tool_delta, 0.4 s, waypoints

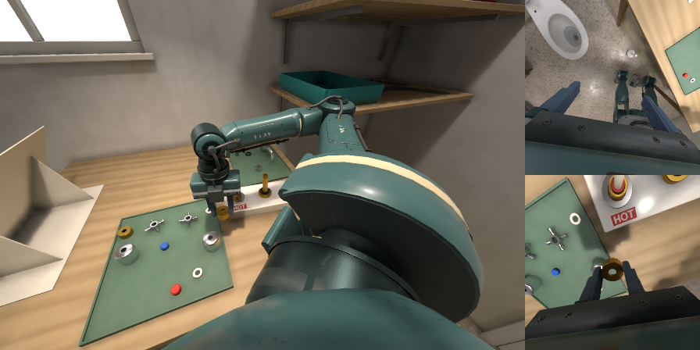R -109 372 319, 0 100 0, 99 0 13, 36. L -380 144 -194, 0 100 0, 49 0 87, 110. Base. Head -61 38. Camera 1306, 0 61 79, 100 0 0

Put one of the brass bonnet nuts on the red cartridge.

R618536465499501454464 L500500500 B500500500
